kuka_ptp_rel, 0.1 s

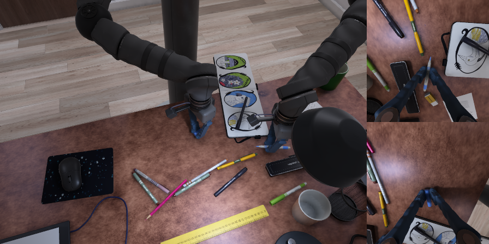R joints 70 -5 -94 68 101 -96 152, 487 134 23, 0 0 -100, -73 -69 0, 10. L joints 74 59 -99 94 103 -81 -24, 509 372 24, 0 0 -100, -100 -9 0, 8. Camera 979 165 772, -57 -9 -82, -15 99 -1

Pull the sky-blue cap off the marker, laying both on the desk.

R: PTP_REL {A1 -0.11, A2 -0.10, A3 -0.06, A4 -0.12, A5 -0.11, A6 0.10, A7 -0.03}
R: GRIP(0.0)
L: PTP_REL {A1 0.17, A2 -0.04, A3 -0.24, A4 -0.05, A5 0.05, A6 0.14, A7 -0.06}
L: GRIP(4.0)
